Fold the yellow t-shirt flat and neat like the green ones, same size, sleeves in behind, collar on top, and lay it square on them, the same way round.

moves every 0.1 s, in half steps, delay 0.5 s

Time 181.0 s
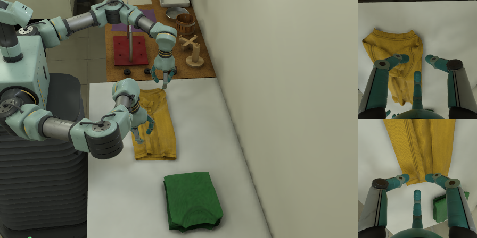C545 R482774506521598504587484454040t500472646i524514646m476514646e461702435 L501774586498600499581503559041t500528647i525486646m475486646e444712626

R483484535493466501500 L504484475499526501500
R482488536493466501500 L505488473499524501500
R484490536494468503500 L505490473499524501500
R484494536494472503500 L503492473500522503500
R486494535494474503500 L501492475499520501500
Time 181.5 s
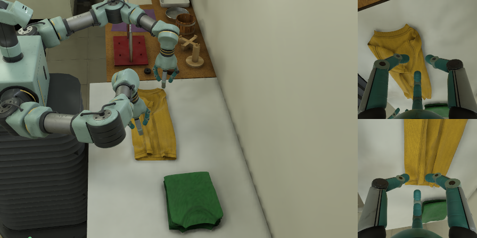C545 R479769512517598504597484481040t500472646i524514646m476514646e462697442 L503769581496600498592504539041t500528647i525486646m475486646e446708621

R485496530496478501500 L502494476499518501500
R486496526496480501500 L502496479500514500500
R491498517 L501498486500510500500
hold
hold
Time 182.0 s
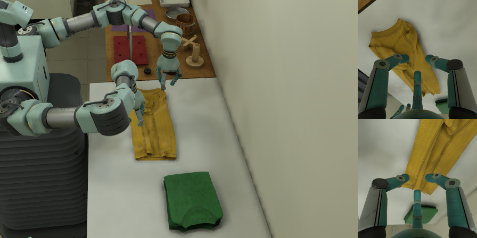C545 R476768520515599503599485506040t500472646i524514646m476514646e464694451 L504767575494600498597506522041t500528647i525486646m475486646e448707615

hold
B500496500
B500485500
B500469500
R499498490 L499496490 B500455499
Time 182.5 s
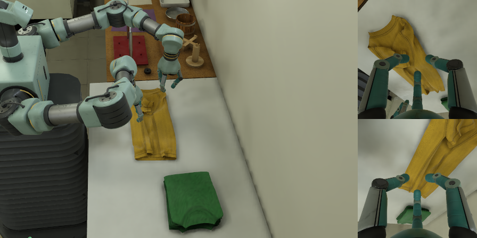C545 R474767524514599502598486515040t500472646i524514646m476514646e465693454 L505767572494600498599507515041t500528647i525486646m475486646e449706612

B500445499
B500442499
B500444500
B500453499
B500467500
B500484500
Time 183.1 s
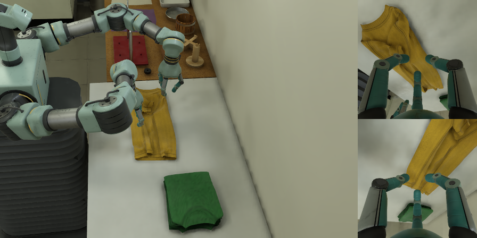C545 R476767511514599502598486514040t500472646i524514646m476514646e467693437 L507767559494600498599507515041t500528647i525486646m475486646e452706595

hold
hold
hold
hold
hold
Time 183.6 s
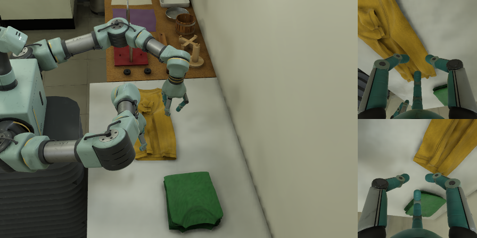C545 R480767486514599503598486514040t500472646i524514646m476514646e470693418 L511767534493600499599507515041t500528647i525486646m475486646e455706575

hold
hold
hold
hold
hold
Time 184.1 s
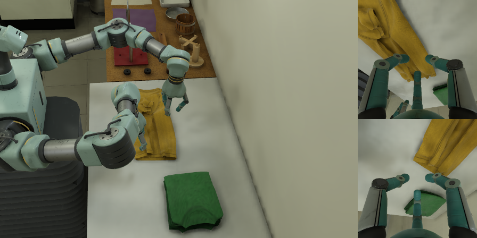C545 R480767487514599502598486514040t500472646i524514646m476514646e470693417 L511767535494600498599507515041t500528647i525486646m475486646e455706575

hold
R499498501 L497498494
R498498504 L498498489
R497498508 L498498477
R497498511 L500498467
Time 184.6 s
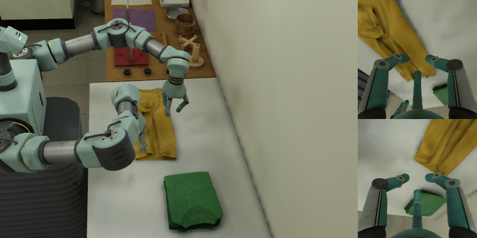C545 R480767487514599502598486514040t500472646i524514646m476514646e470693417 L511767535494600498599507515041t500528647i525486646m475486646e455706575

R497498514 L500498456
R498498515 L502498449500500503500
R498498518 L501498442
R498502521500500503500 L503502438
R498508521 L501508436
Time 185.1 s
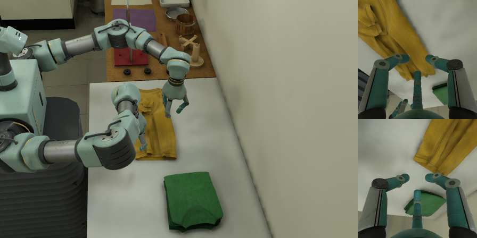C545 R480767488514599502598486514040t500472646i524514646m476514646e471693419 L511767532494600498599507515041t500528647i525486646m475486646e456707572

R498514521 L503514435499500501500
R498520521 L501520436
R498524521 L503524438
R499530520 L501530445500500500500
R498534518 L501534450
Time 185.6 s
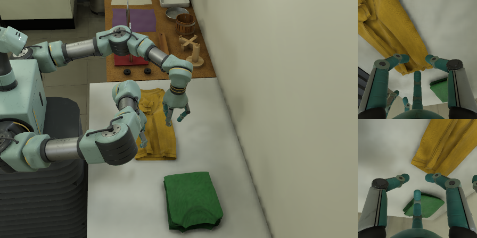C545 R480768492513599502598487514040t500472646i524514646m476514646e472693423 L512768519492600498599508515041t500528647i525486646m475486646e459707561

R498538515 L500538462500500500500
R498540510 L500540470
R498540507 L498542483
R498540504 L498540491500500500500
R497540503 L496540498
